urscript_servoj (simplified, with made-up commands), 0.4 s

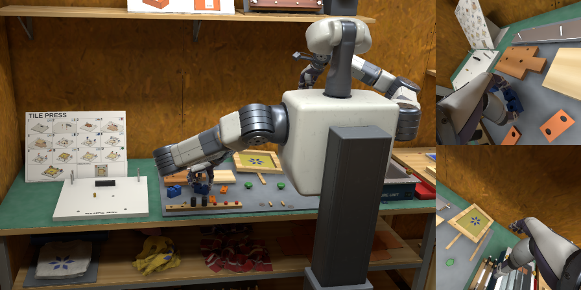R joints 91 33 -67 97 -119 94 -124, 612 -125 405, 0 0 -100, 100 0 0, 96, tips 15 -12 123, 21 106 124, 4 106 125, -13 107 122, -28 104 102. L joints 44 45 -66 99 22 -94 107, 541 306 44, 0 0 -100, -54 -84 0, 51, tips 15 -13 124, 23 -79 125, 6 -79 125, -10 -42 56, -22 -42 51. Torso joints 821. Base. Camera -1130 549 869, 92 -17 -36, -17 -99 4
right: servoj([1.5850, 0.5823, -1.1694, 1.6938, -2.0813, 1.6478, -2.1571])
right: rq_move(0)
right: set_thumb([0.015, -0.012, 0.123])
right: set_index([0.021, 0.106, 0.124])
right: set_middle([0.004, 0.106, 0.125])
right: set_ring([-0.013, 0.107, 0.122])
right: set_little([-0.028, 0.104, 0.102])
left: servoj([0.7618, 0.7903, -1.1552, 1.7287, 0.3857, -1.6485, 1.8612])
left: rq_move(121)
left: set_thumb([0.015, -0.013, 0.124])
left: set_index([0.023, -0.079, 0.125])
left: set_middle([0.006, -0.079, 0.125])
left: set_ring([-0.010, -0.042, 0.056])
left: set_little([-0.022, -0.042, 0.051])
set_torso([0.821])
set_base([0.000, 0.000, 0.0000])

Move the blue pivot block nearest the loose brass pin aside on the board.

left: servoj([0.7636, 0.7930, -1.1526, 1.7347, 0.3887, -1.6539, 1.8596])
left: rq_move(102)
left: set_thumb([0.015, -0.009, 0.125])
left: set_index([0.024, -0.083, 0.125])
left: set_middle([0.006, -0.083, 0.126])
left: set_ring([-0.011, -0.042, 0.056])
left: set_little([-0.021, -0.041, 0.052])
set_base([0.000, 0.000, -0.0001])
